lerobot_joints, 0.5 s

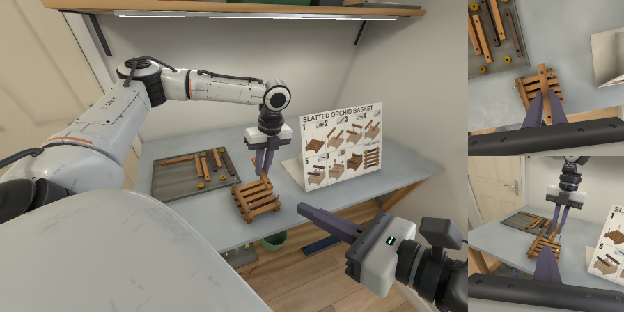R joints 92 43 -108 125 -123 12 -154, 395 75 181, 19 89 -42, 98 -21 0, 0. L joints 105 47 -106 98 100 -85 107, 478 248 130, -1 1 -100, 85 -53 -1, 17. Torso joints 391. Base. Head 43 40. Camera 132 58 519, 56 52 -64, 68 -73 0
{"right_j1.pos": 92.0, "right_j2.pos": 43.1, "right_j3.pos": -107.8, "right_j4.pos": 125.3, "right_j5.pos": -122.6, "right_j6.pos": 11.9, "right_j7.pos": -154.3, "right_grip.pos": 0, "left_j1.pos": 105.1, "left_j2.pos": 47.5, "left_j3.pos": -106.1, "left_j4.pos": 98.0, "left_j5.pos": 99.5, "left_j6.pos": -84.6, "left_j7.pos": 106.6, "left_grip.pos": 13, "t1.pos": 390.6, "forward.pos": 0.0, "left.pos": 0.0, "turn_left.pos": 0.0, "pan.pos": 43.0, "tilt.pos": 40.1}

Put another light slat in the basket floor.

{"right_j1.pos": 92.0, "right_j2.pos": 43.2, "right_j3.pos": -107.9, "right_j4.pos": 125.3, "right_j5.pos": -122.6, "right_j6.pos": 11.8, "right_j7.pos": -154.4, "right_grip.pos": 0, "left_j1.pos": 102.3, "left_j2.pos": 41.7, "left_j3.pos": -105.7, "left_j4.pos": 94.2, "left_j5.pos": 98.9, "left_j6.pos": -82.2, "left_j7.pos": 116.5, "left_grip.pos": 0, "t1.pos": 390.7, "forward.pos": -0.2, "left.pos": 0.0, "turn_left.pos": 0.0, "pan.pos": 43.0, "tilt.pos": 40.1}
